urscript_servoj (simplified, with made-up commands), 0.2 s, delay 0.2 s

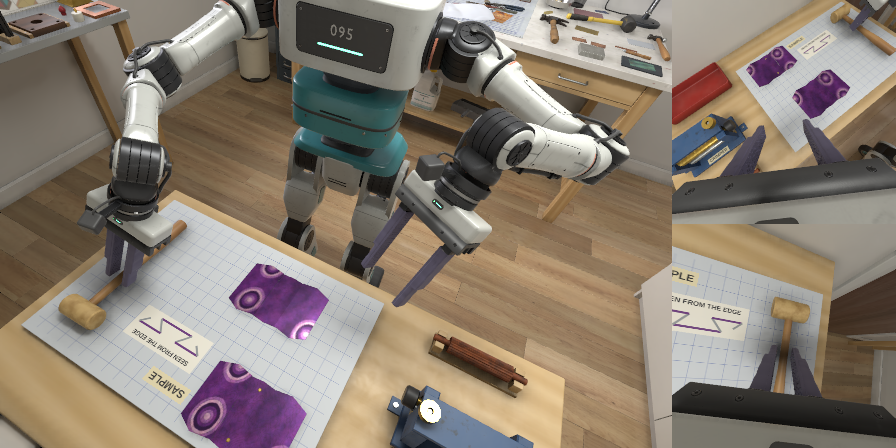R joints 74 19 -71 64 -133 92 42, 652 -205 901, 30 -26 -92, -7 -96 25, 26. L joints 66 61 -51 110 -100 81 9, 526 251 1021, 41 -28 -87, -56 -83 0, 70. Torso joints 374. Base. Camera 847 256 1491, -63 -19 -75, -39 92 9
right: servoj([1.2844, 0.3296, -1.2407, 1.1200, -2.3223, 1.6028, 0.7382])
right: rq_move(204)
left: servoj([1.1523, 1.0685, -0.8912, 1.9261, -1.7475, 1.4139, 0.1642])
left: rq_move(116)
set_torso([0.374])
set_base([0.000, 0.000, 0.0000])

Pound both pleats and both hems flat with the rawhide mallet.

right: servoj([1.2963, 0.4506, -1.1783, 1.3992, -2.2846, 1.6855, 0.8499])
right: rq_move(104)
set_base([0.000, 0.000, -0.0003])
